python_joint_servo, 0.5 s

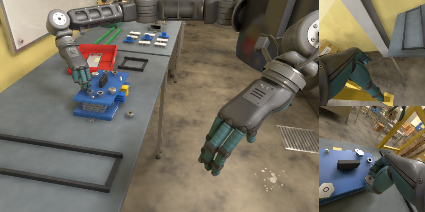R joints 81 49 -83 55 123 -89 -92, 599 -359 93, -1 1 -100, -12 99 1, 27, tips 15 26 124, 24 70 126, 6 67 125, -10 40 66. L joints 59 56 -40 126 57 -98 51, 497 235 229, 0 0 -100, -100 0 0, 96, tips 15 12 123, 21 -106 124, 4 -106 125, -12 -107 122. Torso joints 264. Base. Camera 792 433 533, -46 -69 -56, -85 53 5
right.servo_j([1.421, 0.849, -1.448, 0.962, 2.141, -1.546, -1.608])
right.gripper.move(0.027)
right.move_thumb(0.015, 0.026, 0.124)
right.move_index(0.024, 0.070, 0.126)
right.move_middle(0.006, 0.067, 0.125)
right.move_ring(-0.010, 0.040, 0.066)
left.servo_j([1.026, 0.986, -0.693, 2.200, 0.998, -1.705, 0.899])
left.gripper.move(0.096)
left.move_thumb(0.015, 0.012, 0.123)
left.move_index(0.021, -0.106, 0.124)
left.move_middle(0.004, -0.106, 0.125)
left.move_ring(-0.012, -0.107, 0.122)
torso.move(0.264)
base.move(0.000, 0.000, 0.000)

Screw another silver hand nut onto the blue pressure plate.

right.servo_j([1.417, 0.867, -1.441, 0.993, 2.128, -1.525, -1.577])
right.gripper.move(0.009)
right.move_thumb(0.016, 0.036, 0.123)
right.move_index(0.023, 0.066, 0.125)
right.move_middle(0.006, 0.060, 0.124)
right.move_ring(-0.010, 0.040, 0.065)
left.servo_j([1.025, 0.986, -0.692, 2.202, 0.999, -1.705, 0.900])
